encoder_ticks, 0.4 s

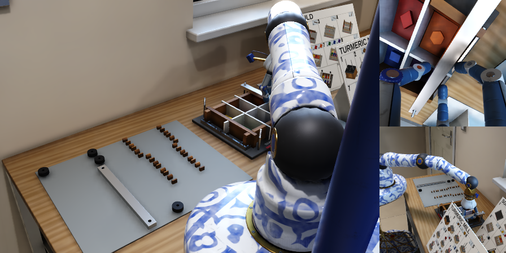R joints 50 75 -22 34 24 77 34, 424 -525 74, 0 7 -100, -12 -99 -7, 45, tips 0 -31 146, 26 15 146, -26 15 147. Torso joints 507. Base. Camera -131 470 662, 57 -62 -54, -73 -68 1
2618,2897,1803,2437,2316,2925,2437,45,0,-31,146,26,15,146,-26,15,147,507,0,0,2048

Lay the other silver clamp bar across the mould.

2551,2754,1798,2660,2308,2856,2426,44,0,-31,146,26,15,146,-26,15,147,507,0,0,2048
